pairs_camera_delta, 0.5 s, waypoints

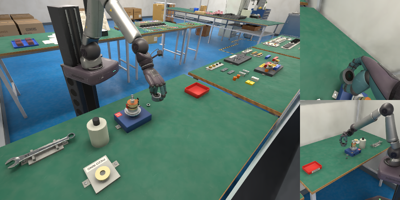R 32 -22 746, -4 82 58, 65 46 -60, 43, tips 15 17 125, 24 75 126, 6 75 125, -10 43 56, -22 42 51. Base. Camera 542, 4 -81 -58

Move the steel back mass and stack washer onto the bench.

position x=+31 y=+71 z=+67 rotation rx=-0.1 ry=+0.1 rz=-0.2 grip=-15 thumb thumb_x=+0 thumb_y=+10 thumb_z=-2 index index_x=-1 index_y=-6 index_z=-1 middle middle_x=+0 middle_y=-5 middle_z=-1 ring ring_x=+0 ring_y=+0 ring_z=+0 little little_x=+1 little_y=+0 little_z=+1 | base forward=+0 left=+0 turn_left=+0.0
